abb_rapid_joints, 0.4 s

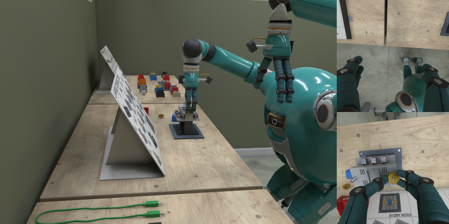R joints 138 44 -81 82 111 -96 -18, 520 -12 119, 0 -1 -100, 4 100 -1, 16, tips 0 -17 145, 12 16 147, -12 16 146. L joints 35 140 22 97 -38 104 -59, 375 315 274, 0 0 -100, 0 -100 0, 126, tips 0 75 145, 12 -74 147, -12 -74 147. Torso joints 347. Base. Camera 761 981 443, -15 -94 -32, -99 15 3
T_ROB_R: MoveAbsJ [138.3,43.6,-81.1,82.2,111.4,-95.8,-17.9], vmax, fine, tool0;
T_ROB_R: g_MoveTo 16.0;
T_ROB_R: Set_thumb [0.0,-17.3,144.7];
T_ROB_R: Set_index [11.5,15.9,146.6];
T_ROB_R: Set_middle [-11.5,15.7,145.6];
T_ROB_L: MoveAbsJ [35.2,139.7,22.4,96.6,-38.0,103.8,-58.6], vmax, fine, tool0;
T_ROB_L: g_MoveTo 126.1;
T_ROB_L: Set_thumb [0.0,75.1,145.4];
T_ROB_L: Set_index [11.5,-74.1,146.5];
T_ROB_L: Set_middle [-11.5,-74.1,146.5];
Set_torso [346.7];
Set_base [0.0,0.0,0.0];

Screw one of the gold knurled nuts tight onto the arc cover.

T_ROB_R: MoveAbsJ [141.9,43.9,-86.9,82.3,115.5,-92.5,34.5], vmax, fine, tool0;
T_ROB_R: g_MoveTo 1.5;
T_ROB_R: Set_thumb [0.0,-3.3,139.1];
T_ROB_R: Set_index [11.5,3.8,142.4];
T_ROB_R: Set_middle [-11.5,7.1,142.4];
T_ROB_L: MoveAbsJ [35.3,139.7,22.4,96.5,-38.0,103.9,-58.6], vmax, fine, tool0;
